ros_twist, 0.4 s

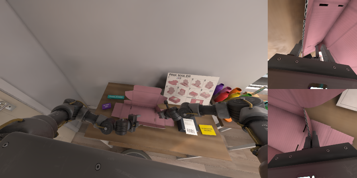R 511 -152 19, 39 30 -87, 57 -82 -3, 2. L 392 21 73, 54 -45 -71, 80 1 60, 61. Base. Camera 122 13 768, 64 11 -76, 17 -99 0

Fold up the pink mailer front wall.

right_twist: {linear: {x: 0.000, y: 0.000, z: 0.000}, angular: {x: -0.03, y: -0.01, z: -0.01}}
right_gripper: {position: 0.000}
left_twist: {linear: {x: 0.077, y: -0.119, z: 0.007}, angular: {x: -0.01, y: 0.51, z: -0.01}}
left_gripper: {position: 0.060}
cmd_vel: {linear: {x: 0.000, y: 0.000}, angular: {z: 0.000}}
